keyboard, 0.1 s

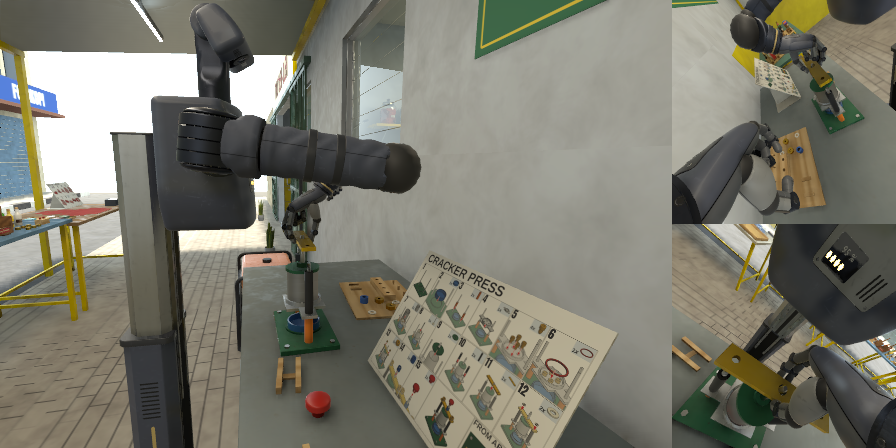R -87 198 904, -1 100 1, -97 0 -24, 31, tips 14 25 124, 24 70 125, 7 70 125, -10 43 56, -22 42 51. L -34 135 1227, 0 100 0, -41 0 91, 22, tips 16 -21 106, 17 -73 108, 7 -44 74, -10 -40 66, -22 -39 59. Base. Camera 466, 0 17 98, 100 -1 0

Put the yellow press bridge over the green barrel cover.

R> d1 f6 x15
